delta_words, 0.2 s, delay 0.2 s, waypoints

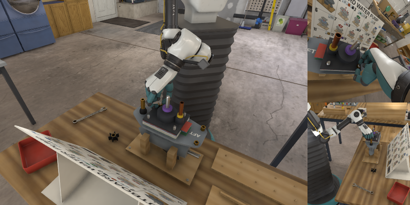R 23 371 464, 0 100 0, -83 0 -56, 8, tips 17 29 106, 18 61 108, 6 43 72, -10 40 64, -21 39 58. Base. Camera 562, 1 61 79, 100 -1 0

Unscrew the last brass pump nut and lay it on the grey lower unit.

R near 1 cw 13 close 8t500505500i500495500m500500502r500500502l500500502 B500500500
